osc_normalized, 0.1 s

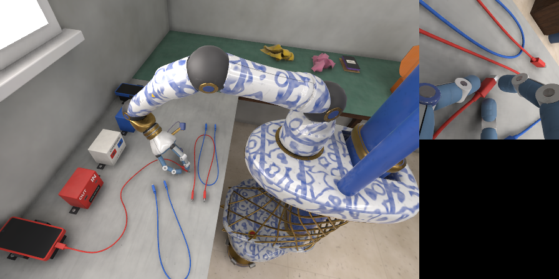R 437 120 821, -67 25 -70, -2 93 36, 23, tips 0 -20 147, 17 10 147, -17 9 147. Base. Camera 297 497 1447, 9 -64 -76, -98 -19 5

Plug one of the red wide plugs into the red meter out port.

[0.000, -0.006, -0.006, 0.000, 0.000, 0.000, 0.79, 0.000, 0.012, 0.000, -0.013, -0.006, 0.000, 0.012, -0.006, 0.000, 0.000, 0.000, 0.000]
